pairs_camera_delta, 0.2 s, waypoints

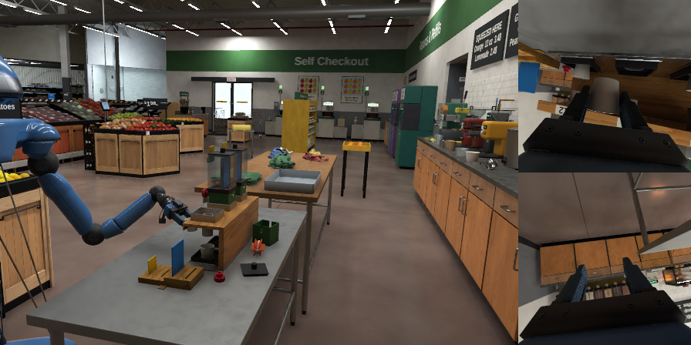R -579 395 795, 82 57 4, 7 -18 98, 64. L -300 220 1696, 74 55 -38, 54 -16 83, 54. Base. Camera 634, 3 -98 -18

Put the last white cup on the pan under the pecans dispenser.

R: position x=+1 y=+1 z=+0 | L: position x=+17 y=+21 z=+34 rotation rx=+0.0 ry=-5.8 rz=-1.5 grip=-1 | base forward=+0 left=+0 turn_left=+0.0
